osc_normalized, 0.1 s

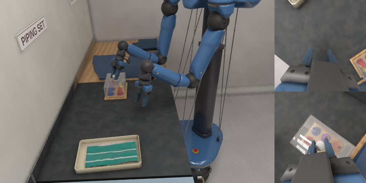R 532 -249 920, 47 13 -87, 27 -96 0, 30. L 538 120 917, 21 -4 -98, 22 -97 8, 46. Base. Camera 1080 1098 1692, -40 -75 -53, -86 51 -6

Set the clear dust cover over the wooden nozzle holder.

[0.005, 0.007, -0.018, 0.000, 0.000, 0.000, 0.57, 0.000, 0.000, 0.000, 0.000, 0.000, 0.000, 0.02, 0.000, 0.000, 0.000]
